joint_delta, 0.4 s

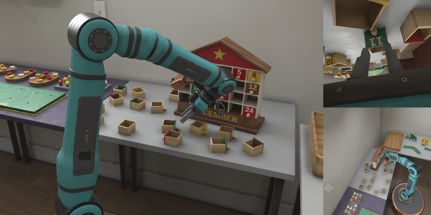R joints 28 5 114 25 94 -146, 538 -146 69, -25 61 -75, -92 -39 0, 30. Base. Camera -515 -684 671, 77 47 -43, 52 -85 1

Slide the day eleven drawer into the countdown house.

R490512536502455484500 B500500500
